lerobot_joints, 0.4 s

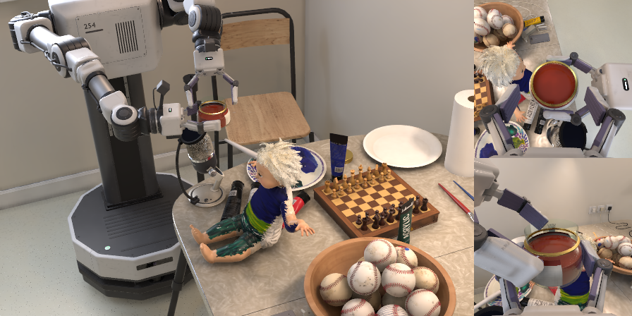R joints 104 -16 29 102 -63 72, 786 143 351, 25 97 0, 97 -25 -1, 76. L joints 143 -8 77 30 -23 151, 770 142 372, 68 -17 -71, -24 -97 0, 93. Torso joints 597. Camera 2116 -223 1171, -79 24 -57, 33 94 -5
{"right_j1.pos": 103.7, "right_j2.pos": -15.8, "right_j3.pos": 29.5, "right_j4.pos": 102.4, "right_j5.pos": -62.7, "right_j6.pos": 72.0, "right_grip.pos": 79, "left_j1.pos": 142.6, "left_j2.pos": -8.5, "left_j3.pos": 77.3, "left_j4.pos": 29.7, "left_j5.pos": -22.7, "left_j6.pos": 150.6, "left_grip.pos": 97, "t1.pos": 596.9}

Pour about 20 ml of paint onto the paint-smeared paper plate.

{"right_j1.pos": 103.9, "right_j2.pos": -15.8, "right_j3.pos": 29.8, "right_j4.pos": 102.6, "right_j5.pos": -62.8, "right_j6.pos": 71.8, "right_grip.pos": 70, "left_j1.pos": 138.2, "left_j2.pos": -8.8, "left_j3.pos": 73.2, "left_j4.pos": 28.8, "left_j5.pos": -21.8, "left_j6.pos": 151.7, "left_grip.pos": 97, "t1.pos": 597.0}
